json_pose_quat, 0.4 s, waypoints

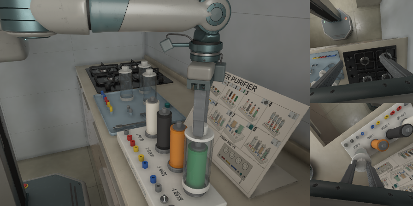R 531 -746 243, 1 0 -100, 67 74 0, 35. L 381 413 452, 0 0 -100, 0 100 0, 128. Base. Camera 239 -1180 532, 34 85 -40, 93 -38 -1
{"right": {"position": [0.531, -0.746, 0.243], "rotation": [0.002, 0.361, 0.933, 0.001], "gripper": 0.035}, "left": {"position": [0.381, 0.413, 0.452], "rotation": [0.001, 0.001, -1.000, -0.001], "gripper": 0.128}, "base": [0.000, 0.000, 0.000]}

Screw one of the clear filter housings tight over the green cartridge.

{"right": {"position": [0.531, -0.744, 0.237], "rotation": [0.000, 0.527, 0.850, 0.001], "gripper": 0.025}, "left": {"rotation": [0.000, 0.001, -1.000, 0.000]}}
